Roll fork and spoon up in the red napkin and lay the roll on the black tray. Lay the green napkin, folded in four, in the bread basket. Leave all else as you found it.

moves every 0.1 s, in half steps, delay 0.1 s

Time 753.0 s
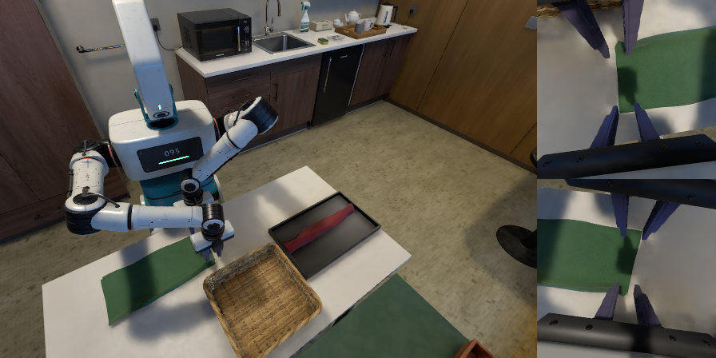C543 R455711371487599510584506554035e392625351 L439711397495600497416495446035e496593415

R496526503500500500493 L504526497500500500493
R498512499 L496512498
R495506497500502500486 L495506497500502500485
R493506497 L494506495
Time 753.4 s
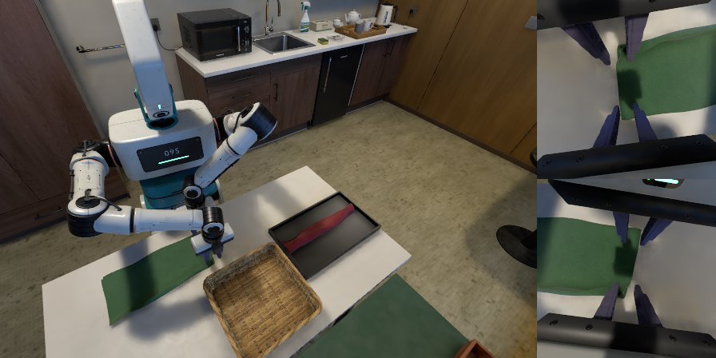C543 R455715372487599510584505554035e393628351 L439715396496600497416495446021e495596412

R490506493500500500489 L492506494500498500490
R492506494 L492506494500498500490
R490506493499500502492 L492506494500500500495
R490506493 L492506494
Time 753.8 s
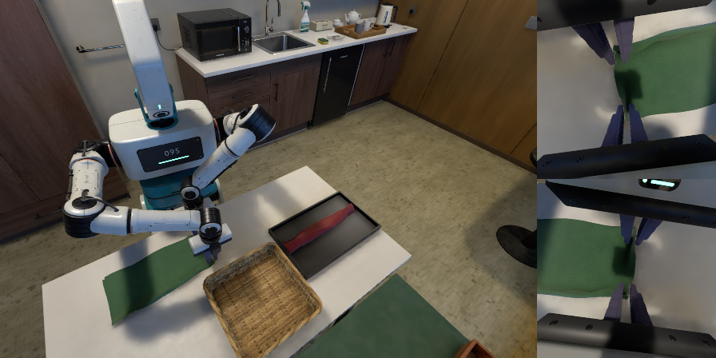C543 R453715371488599510584505553007e391628350 L438715395496600498416495446006e494596411

R492506494502500501495 L493506497500500500495
R490506493 L493506497
R490506493 L491506496
hold
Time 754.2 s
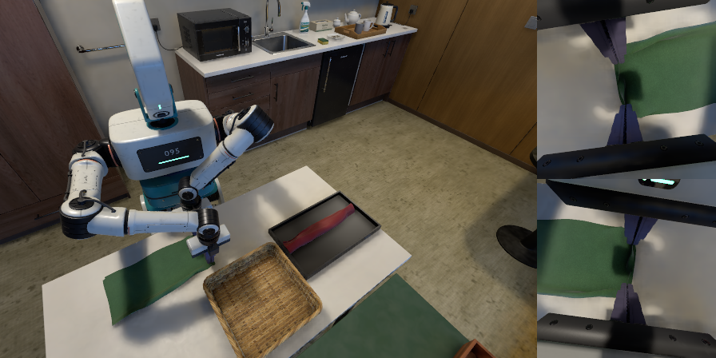C543 R452715370488599511584505553002e390627349 L437715394496600497416495446002e493597410

L498504499
R496504498 L498502499
R496502498
L500500500
R497500496 L500498500
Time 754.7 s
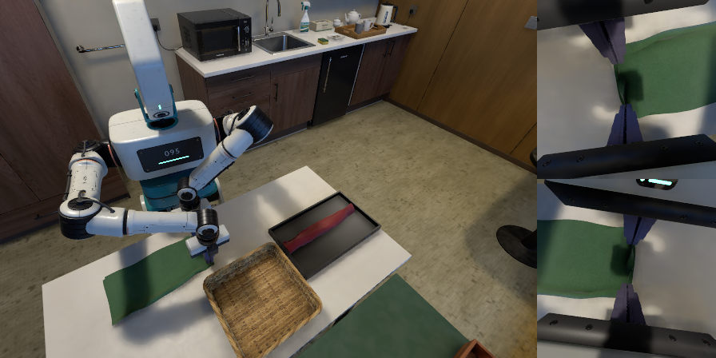C543 R451715370488599511584505553002e389627349 L436715394496600497416495446002e492597410

R497494496500500500500 L500492500498500499500
R497484496501500498500 L498484499497500496500
R496472498501500494500 L496472498499500493500
R496466498501500494500 L495464497500500491500
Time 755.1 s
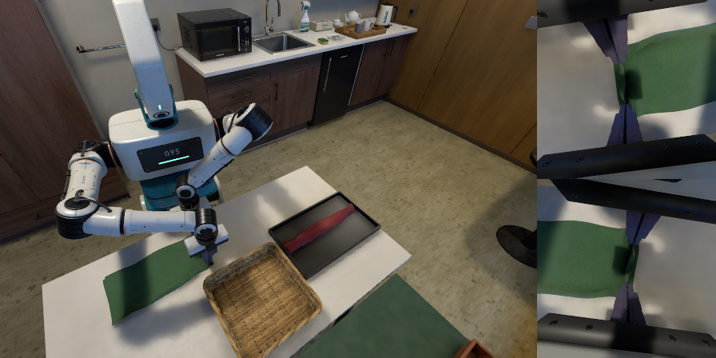C543 R451712370489599511584504553002e388626349 L436713394498600496416496446002e492595411

R496470498503500495500 L496470498499500493500
R498480499 L497480501498500495500
L500490500
R500498500
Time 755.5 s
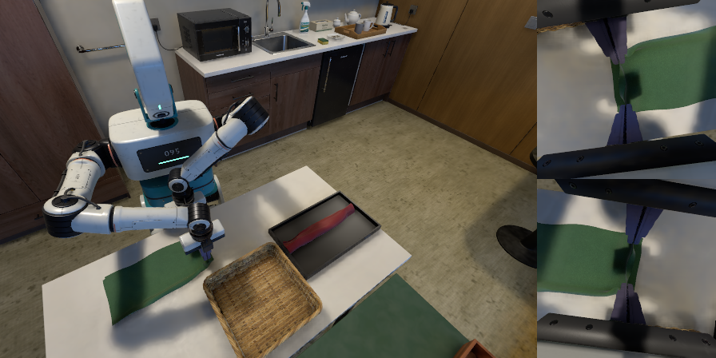C543 R450707369492599512585500553002e384623348 L435707393503600495416500447002e489591413

hold
hold
R500506500 L500506500502500501500
R502514501499498502500 L500514500503500504500
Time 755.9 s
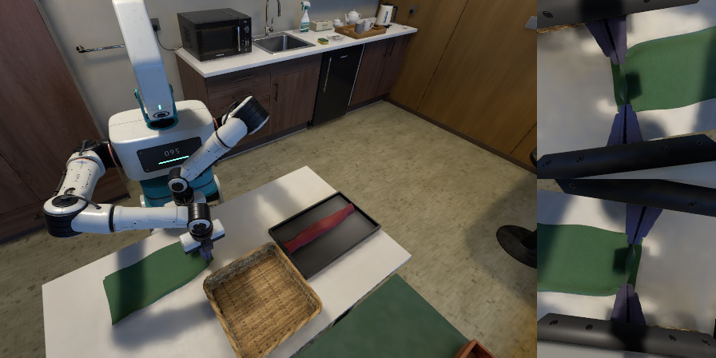C543 R450707369492599512585500553002e384623348 L435707393503600495416500447002e489591413

R502524501497498505500 L500522500501498507500
R502528501497500505500 L503528499500498509500
R502524501498500504500 L502524501501500507500
R502516501500500504522 L502516501502500505522
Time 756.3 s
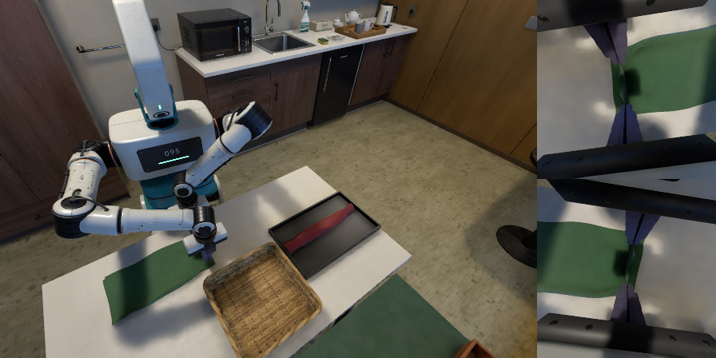C543 R451712370489599511584504554002e387625348 L436712393498600497416496446002e491594411

R500508500 L502508501
R500504500500498500500
L498500499
R500500500500502500500
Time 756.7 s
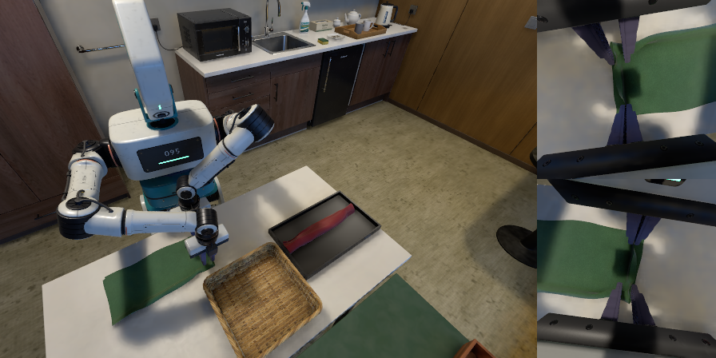C543 R451713370487599510583505555024e388627349 L436713393496600497416495446012e493596411

hold
R502500501 L502500501
R508498506 L508498506
R515492511500498500507 L515492509500500500506
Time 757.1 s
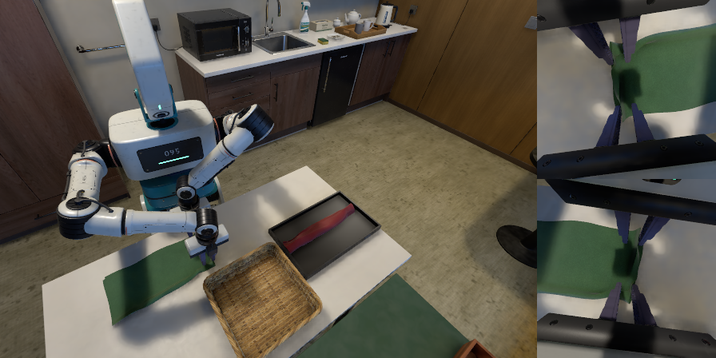C543 R451713370487599511584505554024e389627349 L436713393496600497416495446024e493596410

R515476509 L514476509
R511460505498500499510 L510462507500500500504
R504462502 L503462504
R500474500 L500472500
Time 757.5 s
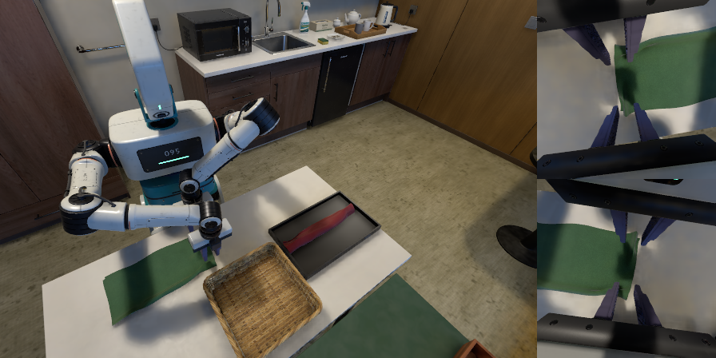C543 R454707371487599510584505554034e391624350 L439707395496600497416495446034e497593415

R498486499
L499496497
hold
hold
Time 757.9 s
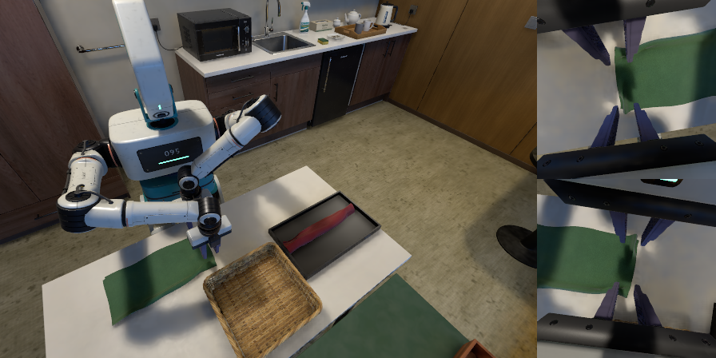C543 R454705371487599510584505554034e390622350 L438704395496600497416495446034e498592416

R498514499500502500500 L502514501500502500500
R499530497500504500500 L504530500500504500497
R500540496502506501500 L505542498500506500500
R501544498502506501500 L504546497
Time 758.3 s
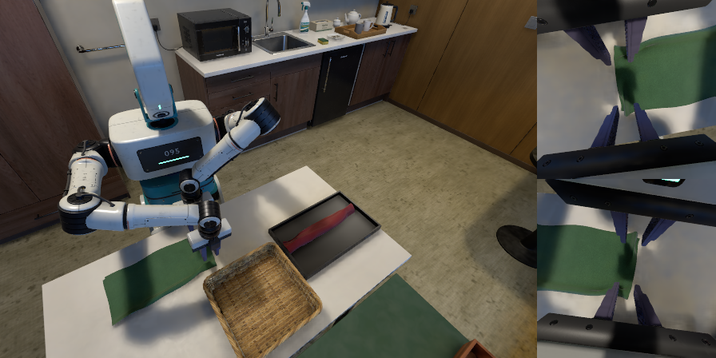C543 R453710371487599511585505552034e390626350 L439710395496600498415495448034e497595414

R499536497 L503536499500502500500e485512484
R498522499498500499492 L500522500500502500494
R498510499 L496510498
R495506497500502500490 L496506498499500502490
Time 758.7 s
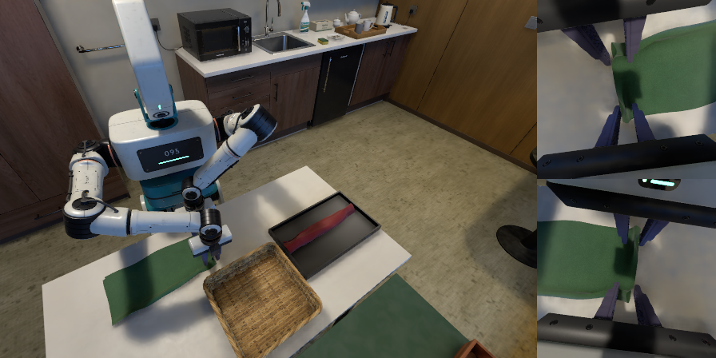C543 R453715371488599510586505551034e391628350 L439715395496600498414495449026e495597411

R493506497 L495506496499500502490
R489506495 L494506495500500500495
R491506496500498500490e496496498 L492506494
R490506493500500500490e496496498 L493506497500500500495
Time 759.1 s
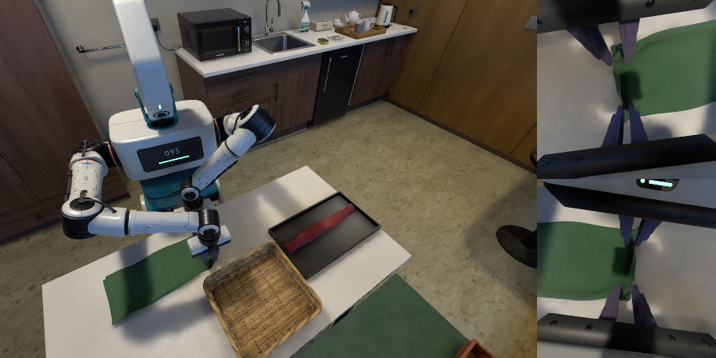C543 R452715370488599510586505551015e390627349 L438715394496600497414495449012e494597410

R491508496502500501493 L493506497
R491508496502498501493 L493506497
R492508494500500500500 L491506496
R492508494 L493506497
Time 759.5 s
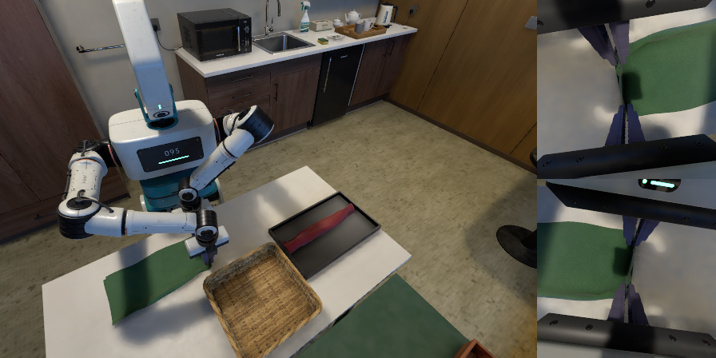C543 R451715369488599511586505551007e389627349 L437715393496600497414495449006e493597410

R493506497 L495506497
L496504498
R497504496
L499502502
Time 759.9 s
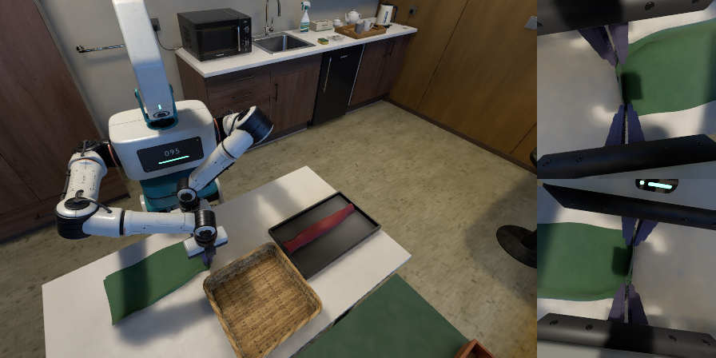C543 R450715369488599510586505550006e388627349 L436715392496600497414495449006e492597409

R496502498 L499500502
R498500499 L498498499500500500495
R498494499 L498492499
R498486499501498498495 L498484499499500497500
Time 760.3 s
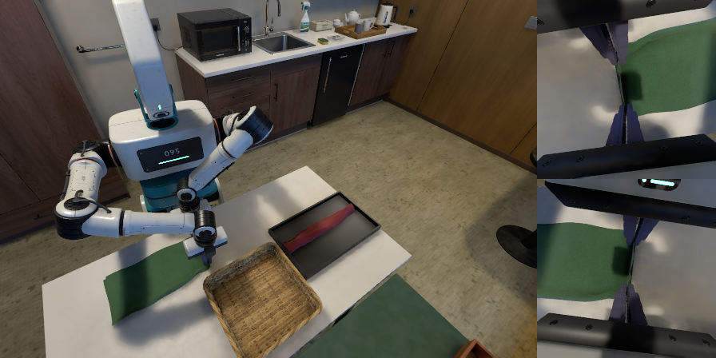C543 R450715369488599511586505550005e387627349 L436715393496600497414495449004e492597410

R496474498503498495500 L498472499499500493500
R495464497502500492500 L496464498498500490500
R497468496 L496470498497500492500
R498480499502500496500 L496480498
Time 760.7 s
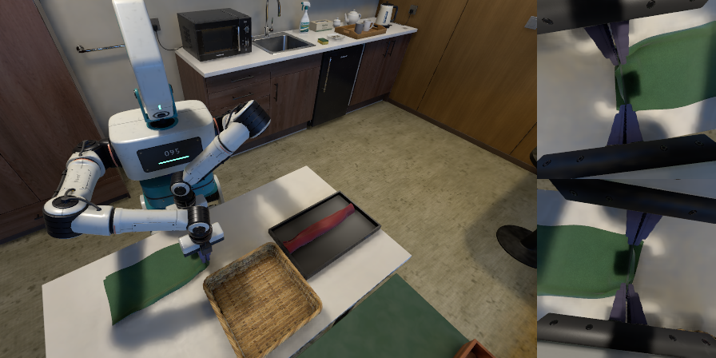C543 R449708368492599511586501551002e383623347 L435708392502600495414499449002e490592412

R500492500 L498490499501500498500
hold
hold
R500500500
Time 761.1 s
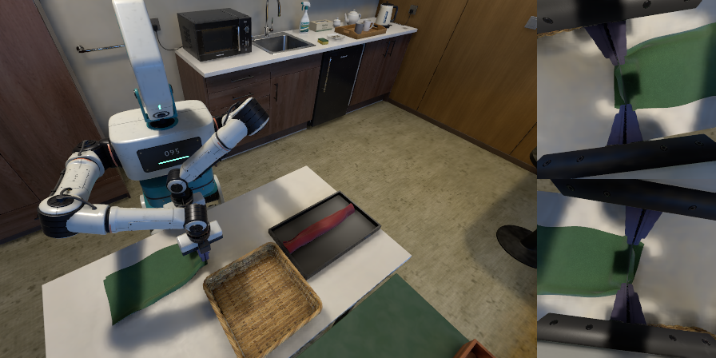C543 R449707368493599512586500551002e382623347 L435706392503600496414500449002e489592412

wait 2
R502514501498502504500 L504514502500500504500
R504526502499502506500 L507526503501502507500
R505532503498502508500 L506530505502504510500
R504530502497502505500 L506528505503502508522
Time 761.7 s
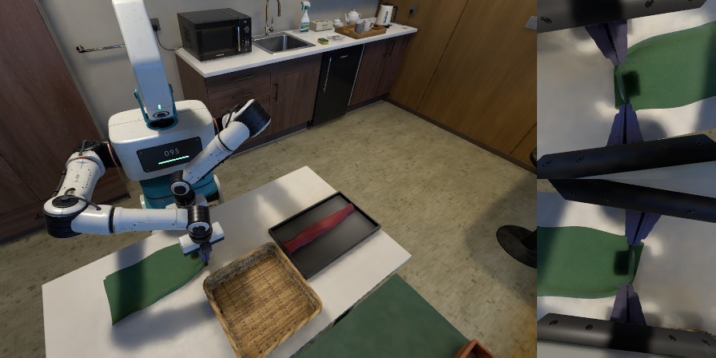C543 R450710368490599512586503550002e386625348 L436710393499600496413497450002e492595411

R502516501498502504500 L504518502502500505500
R500504500 L500506500
hold
L500500500500502500500
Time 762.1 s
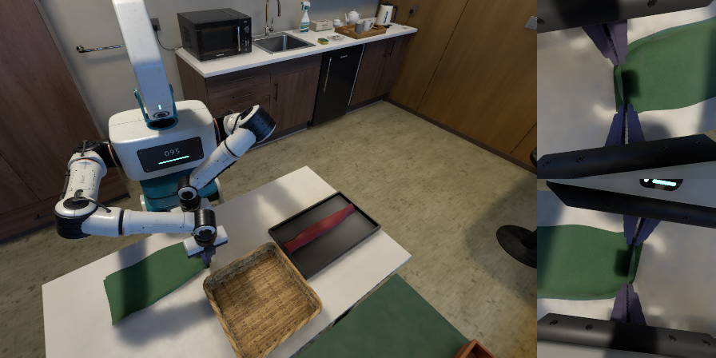C543 R450713369487599511587506549002e387626349 L436713393495600498413495451017e494597411

L500500500
L502500501
L508496506500508500500
L515492509500518500518
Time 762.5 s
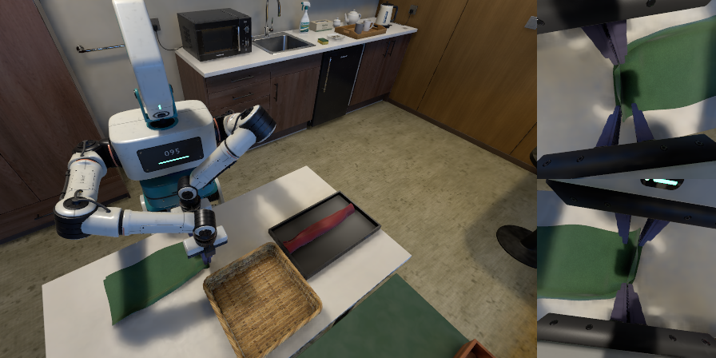C543 R450713369487599511587506549002e387626349 L437713393495600498413495451024e494597411

L508478506
L498466499500498500532
L492464494500488500500
L488470492500486500500
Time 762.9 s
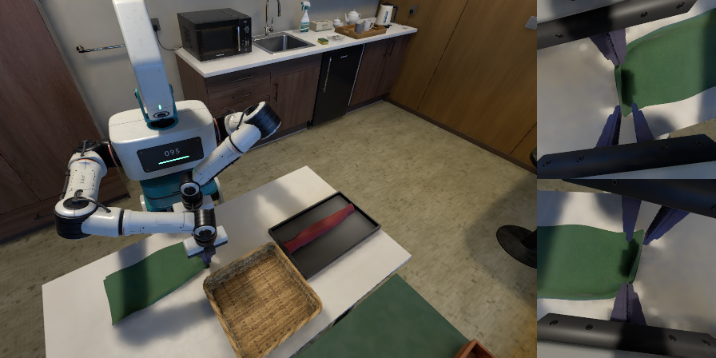C543 R450713369487599511587506549002e387626349 L438708394495600498410495456032e498594414

L492484494500490500500
L496496498
hold
hold
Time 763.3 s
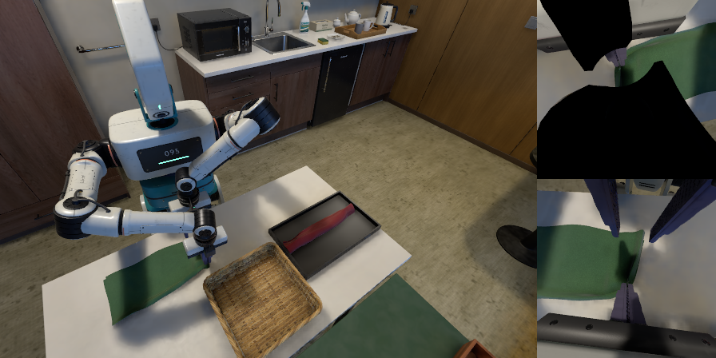C543 R450713369487599511587506549002e387626349 L436705393495600497413494451056e497593415

L500500500
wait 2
R500500500504500502500 L504514495501496498500
R500500500507500503500 L506528492501492498500
R500500500507500503500 L507540490501490498500
R502500501506500505500 L509544491501490498500
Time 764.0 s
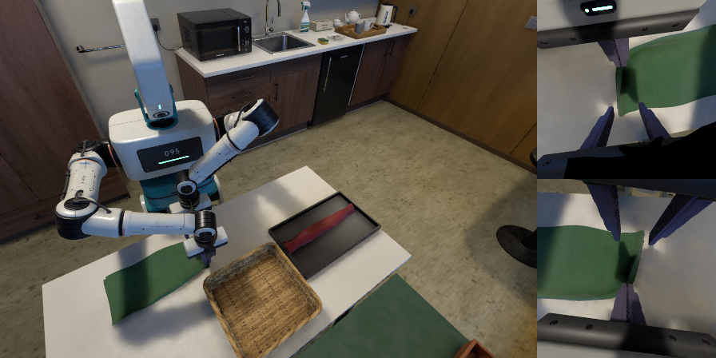C543 R450713369486598514587505549002e388627349 L437708392496600498415495448056e496594413

L504536495501494498500
R500500500502500501500 L501524498500498500492
L496512498
L495504496500502500484
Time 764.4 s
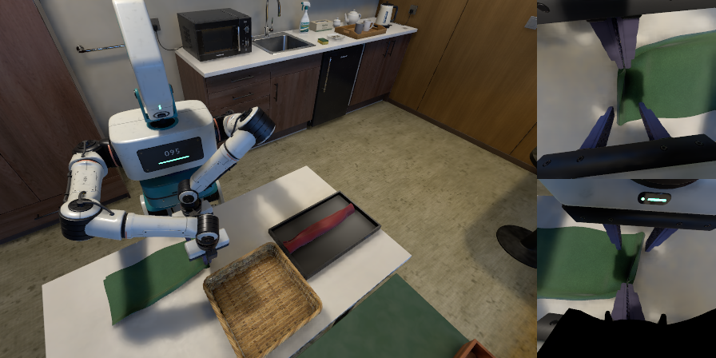C543 R450713369484597517587506550002e389628349 L438715391497600498417497444056e494598410

L492504494
L488504492499500502475
L492504494
L494504495500500500490
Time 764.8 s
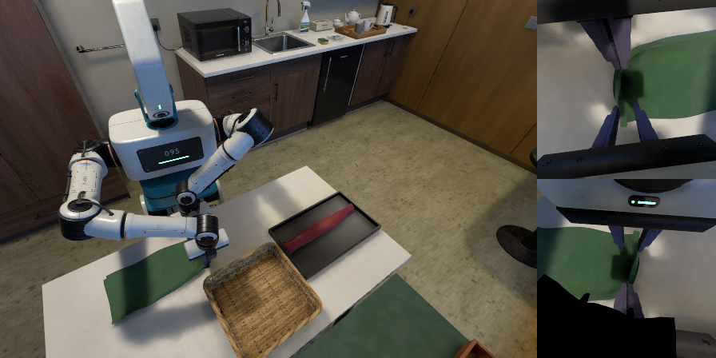C543 R450713369484597517587506549002e389628349 L437715390497600499417497444031e492599409

L492504494500500500490
L493504497500500500493
L491504496
L491504496500500500490
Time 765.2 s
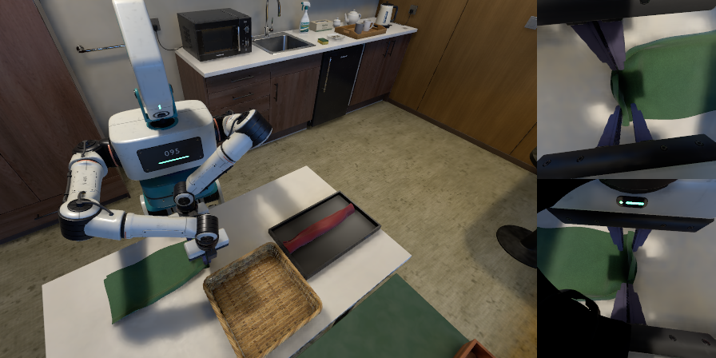C543 R450713369484597517587506550002e389628349 L435715389497600498417497444021e491599408

L492504494500500500490
L493506497500500500494
L491506496500500500494
L491506496
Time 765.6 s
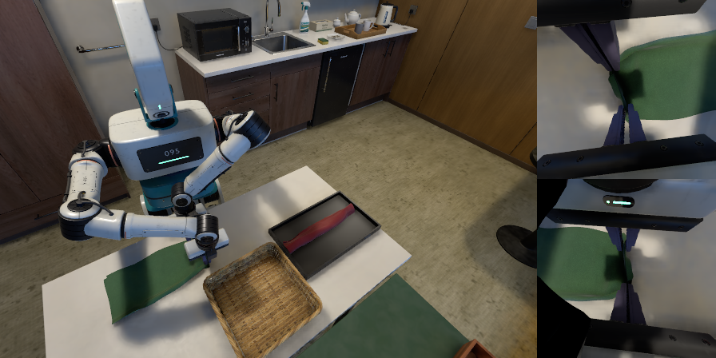C543 R450713369484597517587506550002e389628349 L433715388497600498417496444009e490600407

L495504497
hold
L497502501
L497500501500502500500
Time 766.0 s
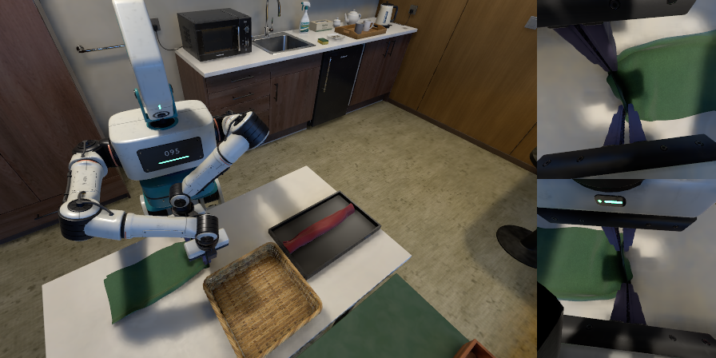C543 R450713369484597517587506550002e389628349 L433715387497600498417497444009e489600407

hold
R502498501 L499498502500500500500
R501492498498500499500 L500492500
R499484497496500498500 L498486499499500497500
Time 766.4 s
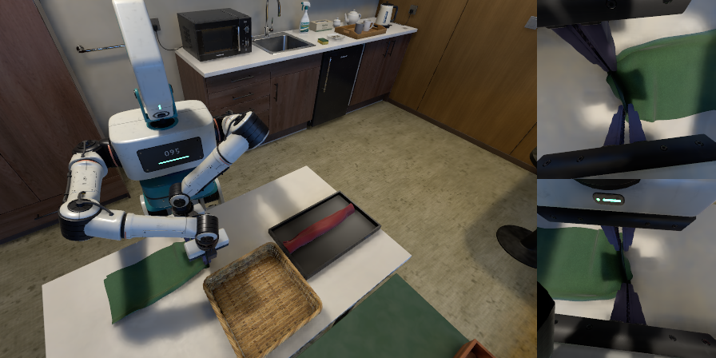C543 R450713369484597517587506550002e389628349 L433715387497600498417497444009e489599407

R497474496495500496500 L496478498496500494500
R497468496495502496500 L496472500497500492500
R497472496496502498500 L497474501498500495500
R499480497496500498500 L498484499499500497495
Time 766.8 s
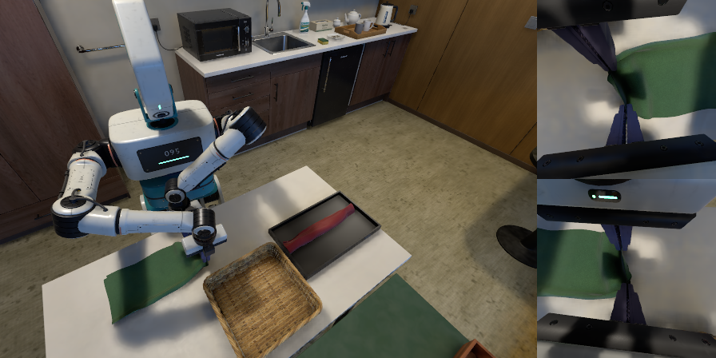C543 R449708368486598514587505549002e386624348 L432710387501600496417499444004e487596408

L498492499
hold
R501500498 L500500500
hold
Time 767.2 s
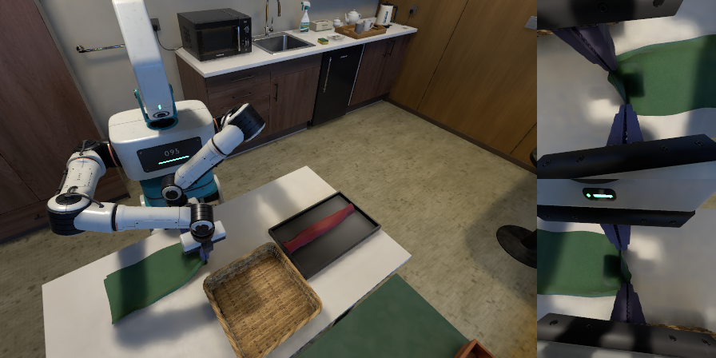C543 R449705368487598512587505549002e386623349 L432708387503600496417500444003e487595409

hold
hold
R504486502 L505488504499500497500
R506466501501500498500 L510470507499502497500e507478519
R510438502501500494500 L518444509499504497500e522468533
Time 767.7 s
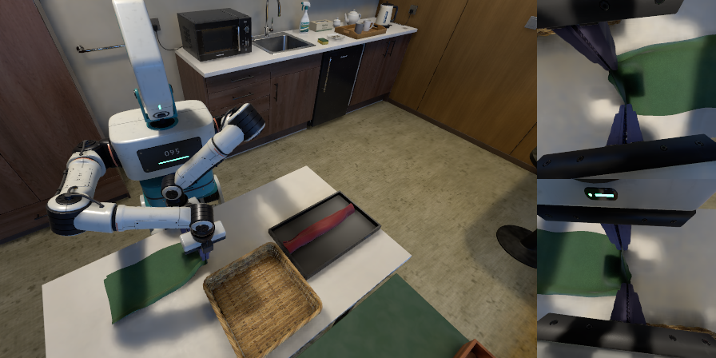C543 R450704368487598513587505549002e386622349 L432707387503600496417500444003e487594410

R514418504502500492500 L525422512502506496500e535464543
R515404505502500492500 L531410515502508496500
R517400506502502492500 L533406515500510496500
R517400506502510492500 L538406513501514494500
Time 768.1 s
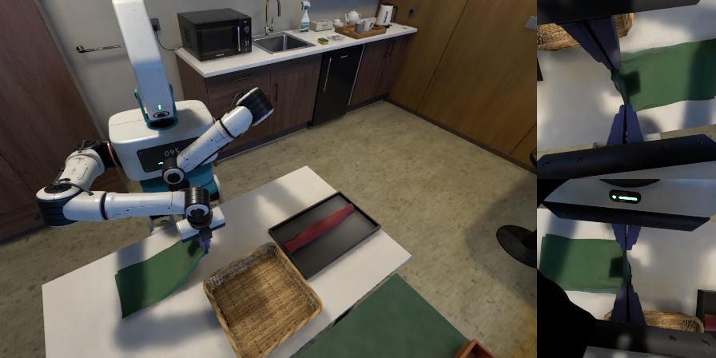C543 R453684369493599513587499549002e383612350 L438688390505600495414502449003e496584422

R515402505502518492500 L541408511502522492500
R515408501502528492500 L548412505502532492500
R516416499501538494500 L552416502502540492500
R514422498501544494500e488454521 L553420501501544494500
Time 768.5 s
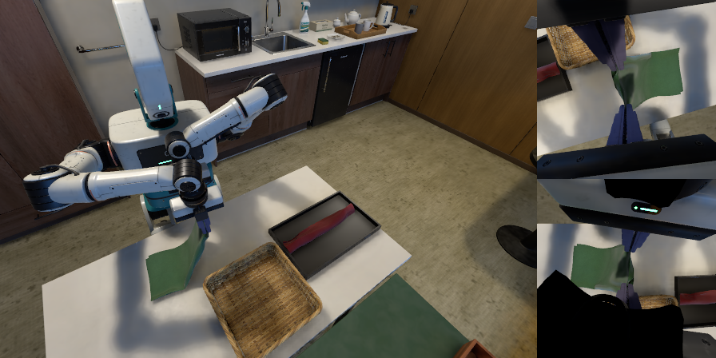C543 R456663370502599514594493533002e380603354 L448668392509599493406506467003e507582434

R512424497501546494500 L554424499501546494500
R512424497501548494500 L554426499502548492500
R513426495501548494500 L555426497500548491500
R514428493501546494500 L555426497500546491500e524504533
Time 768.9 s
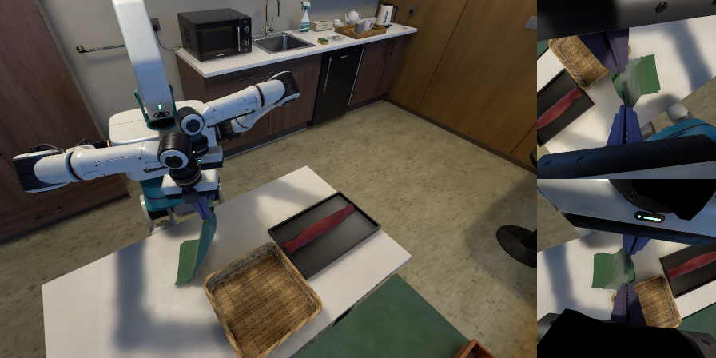C543 R459648369511599513599489502002e378595358 L459653392510599490401510498003e514584440

R514428493499546493500 L554428494500546491500e519504529
R515434492496546489500 L551436486497546488500e517506521
R517442488494544488500 L550442477493546486500e513506515
R517448484492544485500 L548448468492544485500
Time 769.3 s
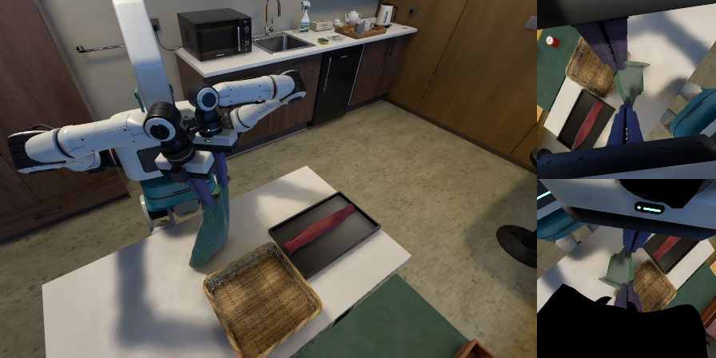C543 R463630367522597505591481463002e376585365 L472635390513598484409519536003e520586448

R516454481488544483500 L547454460488544483500
R517456479486542482500 L547456456486544482500
R517456479488542483500 L546456455486542482500
R518458475487542485500 L546458453488542483500
